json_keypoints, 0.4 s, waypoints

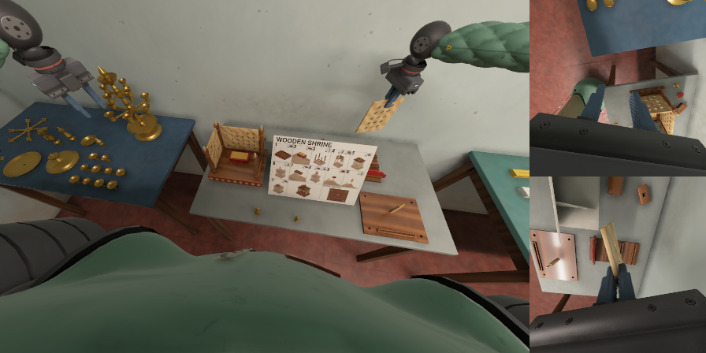R 795 -365 1147, 0 -1 -100, 94 34 0, 5. L 499 606 1232, 0 0 -100, 93 -38 0, 40. Base. Head 9 59. Camera 128 13 1590, 51 8 -86, 16 -99 0
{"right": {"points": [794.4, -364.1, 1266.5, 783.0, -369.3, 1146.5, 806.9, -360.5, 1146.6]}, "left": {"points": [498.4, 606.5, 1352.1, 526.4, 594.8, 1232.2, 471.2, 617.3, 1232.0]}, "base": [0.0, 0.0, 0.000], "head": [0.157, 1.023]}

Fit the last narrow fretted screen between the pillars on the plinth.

{"right": {"points": [755.2, -232.6, 1329.6, 747.8, -238.6, 1209.6, 763.2, -225.8, 1209.7]}, "left": {"points": [498.1, 606.3, 1352.5, 526.2, 594.6, 1232.7, 471.0, 617.1, 1232.3]}}
